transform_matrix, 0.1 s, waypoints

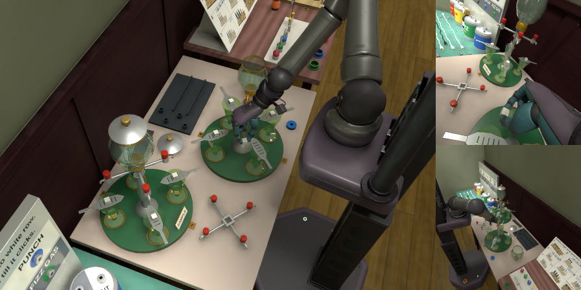R 354 11 203, -14 17 -98, 77 64 0, 4, tips 15 32 124, 16 59 125, 7 44 65, -10 41 58, -22 41 52. Base. Camera 70 818 1335, 25 -53 -81, -89 -45 2
matrix: -0.621 0.771 -0.136 0.354 0.752 0.636 0.171 0.011 0.219 0.003 -0.976 0.203; gripper: 0.004; thumb: 0.015 0.032 0.124; index: 0.016 0.059 0.125; middle: 0.007 0.044 0.065; ring: -0.010 0.041 0.058; little: -0.022 0.041 0.052
base: 0.000 0.000 0.000

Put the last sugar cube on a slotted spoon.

matrix: -0.717 0.677 -0.167 0.321 0.660 0.736 0.151 -0.012 0.225 -0.003 -0.974 0.189; gripper: 0.000; thumb: 0.016 0.039 0.122; index: 0.017 0.053 0.123; middle: 0.007 0.044 0.064; little: -0.021 0.040 0.053
base: 0.000 -0.001 0.000
